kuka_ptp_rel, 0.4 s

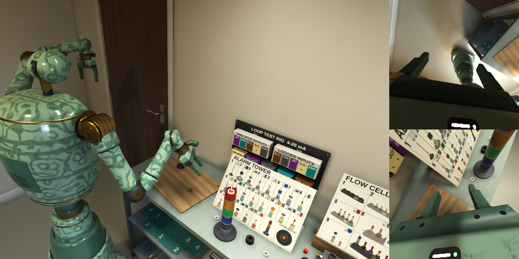R joints 1 24 30 125 40 -132 -88, 321 -574 233, 18 -64 -74, -96 -28 1, 64. L joints 130 37 -111 71 160 -126 76, 518 287 507, 0 0 -100, 0 -100 0, 110. Torso joints 420. Base. Camera -561 -900 943, 82 34 -46, 40 -91 4

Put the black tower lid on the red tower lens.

R: PTP_REL {A1 8.72, A2 -4.92, A3 -14.89, A4 -5.98, A5 -9.08, A6 -2.02, A7 7.47}
